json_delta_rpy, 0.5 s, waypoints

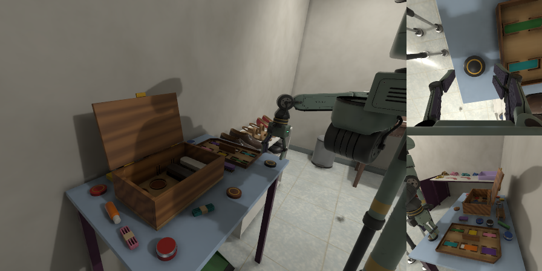R 504 -198 60, 1 10 -99, 99 -13 0, 79. Base. Camera 218 643 456, 61 -70 -36, -75 -66 3

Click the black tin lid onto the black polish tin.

{"arm": {"position": {"x": 1.0, "y": 3.4, "z": -40.3}, "rotation": {"roll": 0.1, "pitch": -0.1, "yaw": 0.2}}, "base": {"forward": -0.3, "left": 0.3, "turn_left": 0.0}}
